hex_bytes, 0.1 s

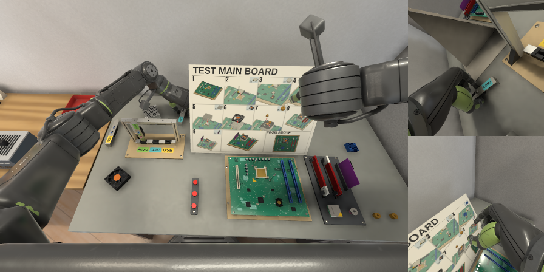R 245 314 325, -9 82 56, 97 -5 23, 19, tips 15 23 125, 15 70 125, 6 44 74, -10 40 66, -21 39 60. L -86 571 499, 2 98 19, -98 -1 18, 14, tips 15 -26 124, 15 -68 125, 6 -43 75, -10 -40 66, -21 -39 60. Base. Head 0 56. Camera 586, 0 83 56, 100 0 0

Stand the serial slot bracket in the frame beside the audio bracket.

800800800800800800CE1800800800800800800800800800800800800800800800800800800800800800DC07FF7DE8007F881B7FF800800800800800800800800800800800800800800
